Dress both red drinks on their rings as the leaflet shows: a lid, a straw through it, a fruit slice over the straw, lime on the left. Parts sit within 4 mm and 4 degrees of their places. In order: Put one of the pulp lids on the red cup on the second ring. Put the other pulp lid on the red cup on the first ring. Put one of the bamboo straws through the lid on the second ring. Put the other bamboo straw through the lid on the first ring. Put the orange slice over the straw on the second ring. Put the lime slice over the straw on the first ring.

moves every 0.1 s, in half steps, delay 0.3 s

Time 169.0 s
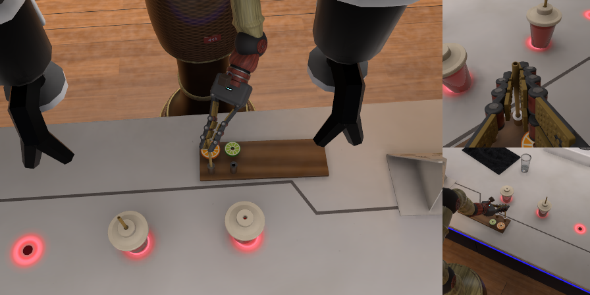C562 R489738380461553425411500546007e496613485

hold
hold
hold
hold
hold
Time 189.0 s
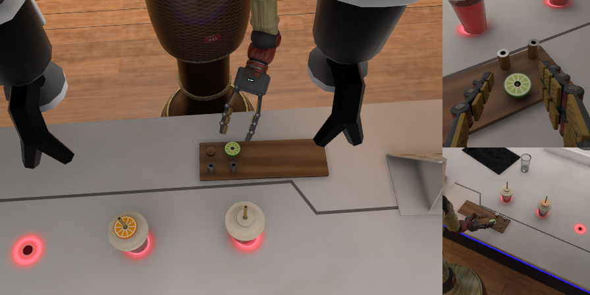C562 R507761403470553420406500535062e509626487

R494508494e504512483
R491520487e509518473
R489530483
R491530482
R492526488
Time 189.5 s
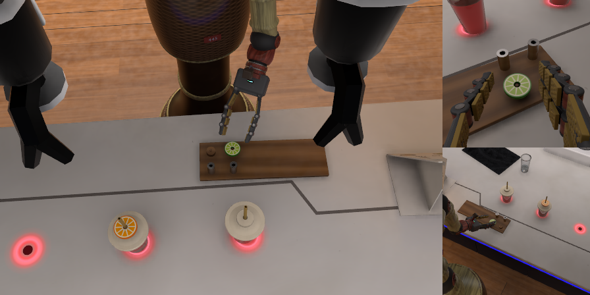C562 R506764402470553421406500535062e509628484

R494520494
R494516499
R496514501
R497508499
hold
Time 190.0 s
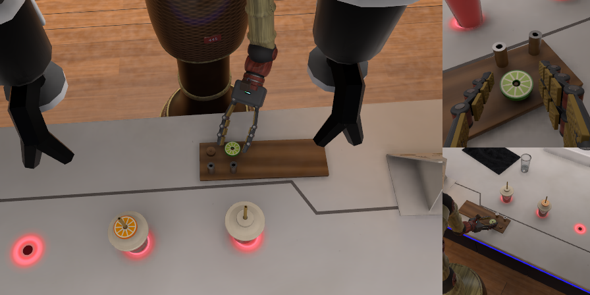C562 R505771398470553421406500535062e510634480

hold
R497496502500500500484
hold
hold
R498498501
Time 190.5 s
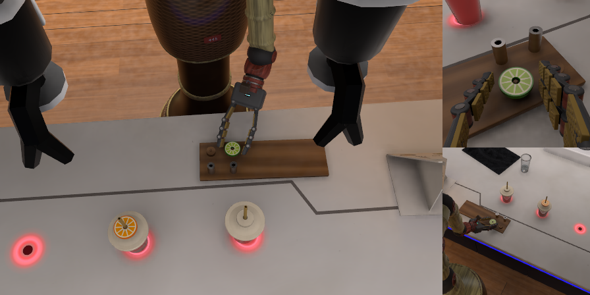C562 R505772398470553421406500535062e510635479

hold
hold
hold
hold
hold
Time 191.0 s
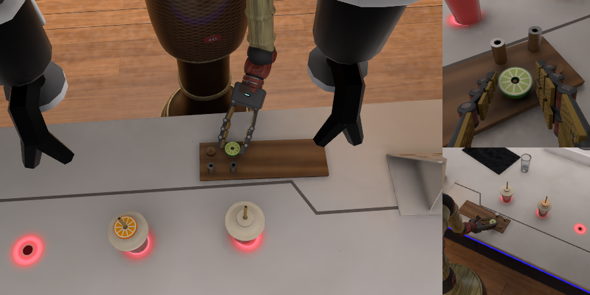C562 R505772398470553421406500535047e510635479

hold
R498480501
R499460498
R498434487
R498420475
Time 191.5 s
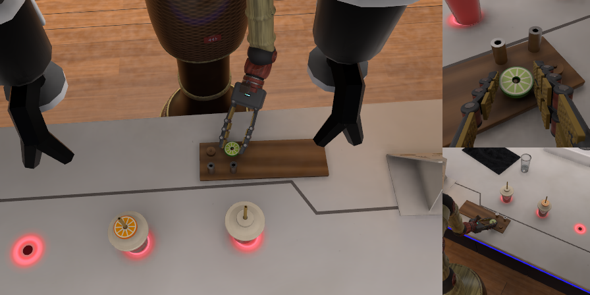C562 R505771398470553421406500535047e510635480

R501410454
R501412440500500500500
R503418427
R504422421
R503426420500500500500
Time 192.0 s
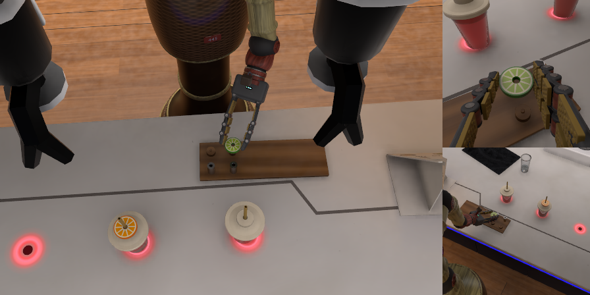C562 R506752390470553420406500535047e505620482

R504428419
R503430417
R505434416
R504440411
R508448409
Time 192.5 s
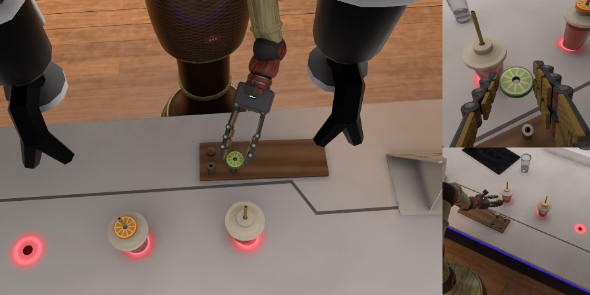C562 R507735368470553421406500535047e502612479

R508456406
R508466409
R508478421
R508488435
R505496456
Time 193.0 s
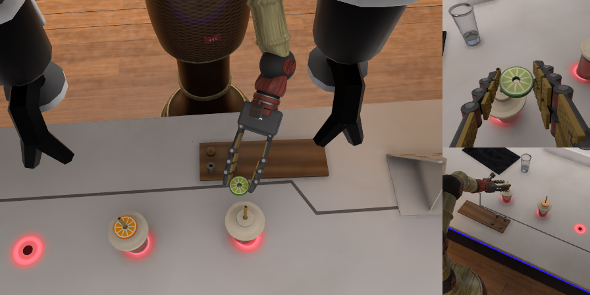C562 R510723344470554421406500535047e502612469

R501498473497498499500
R498498489
hold
hold
hold
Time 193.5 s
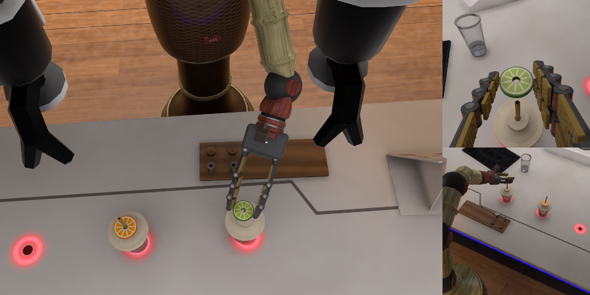C562 R511722332471553421406500535047e504615463

hold
R503506515
R507512526
R507518529
R504516521
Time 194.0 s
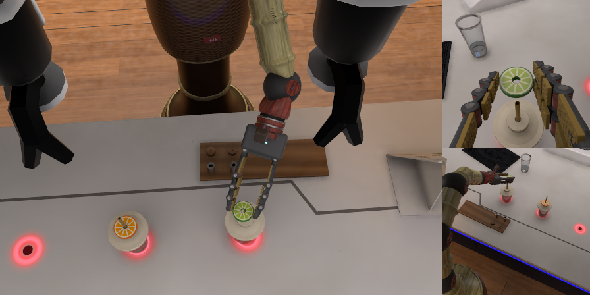C562 R511723333471553420406500534047e504616463

R502520513
R499520506
R497522502
R497524502
R497532502
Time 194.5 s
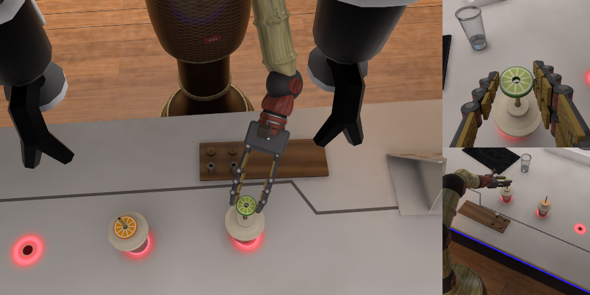C562 R513728337471553420406500534047e505618464

R498540501
R498542501
R498538501
R498528501
R497520502
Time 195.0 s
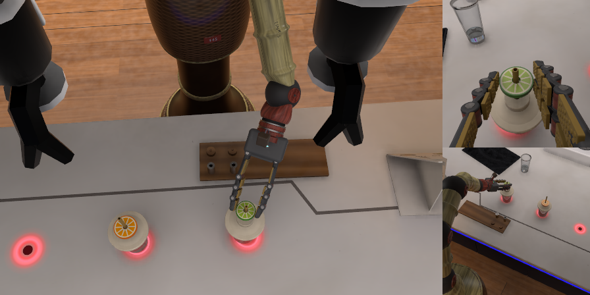C562 R513737337471553420406500535047e506623461

R497514502
R497512502
R498512501
R497512502
R497506502
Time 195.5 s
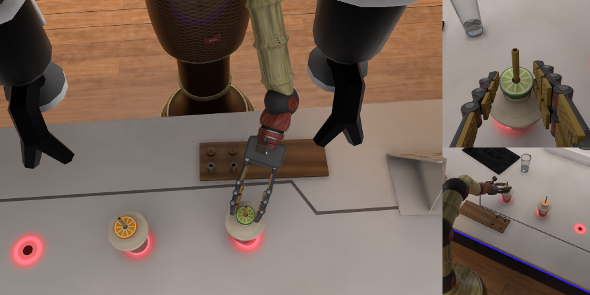C562 R513744337471553420406500534047e507629459

R497500502
hold
hold
R497498502500500500515
R497496502
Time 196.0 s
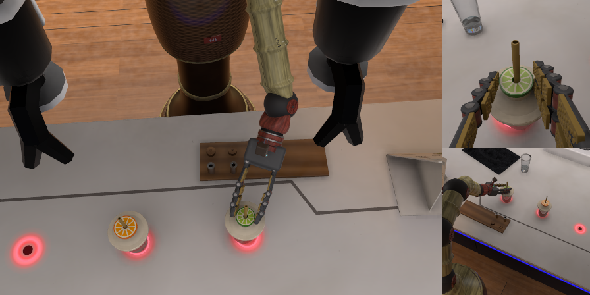C562 R513746337471553420406500534047e507631458

hold
hold
hold
hold
hold
